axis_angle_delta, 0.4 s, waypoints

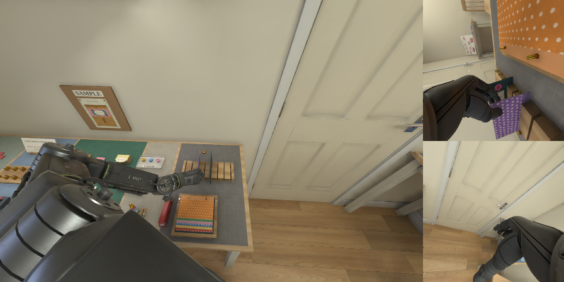R 404 -400 543, 0 0 -100, 100 0 0, 81, tips 13 -10 103, 18 89 104, 3 90 105, -11 90 102, -24 88 86. L 432 328 83, 75 34 -58, -41 91 -1, 9, tips 13 -29 105, 20 -50 106, 5 -51 105, -8 -34 56, -18 -32 50. Base. Head 33 46. Camera 120 44 738, 58 38 -72, 54 -84 0

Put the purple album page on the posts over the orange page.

right position: 0.0 0.0 0.0; rotation: -0.01 -1.00 0.03 0.1
left position: 0.2 0.1 -0.1; rotation: 0.76 -0.05 0.65 0.1; gripper: 0.0; thumb: 0.0 -0.8 0.0; index: 0.0 0.8 0.0; middle: 0.0 0.8 0.0; little: 0.0 0.0 0.0
base: 0.0 0.0 0.0
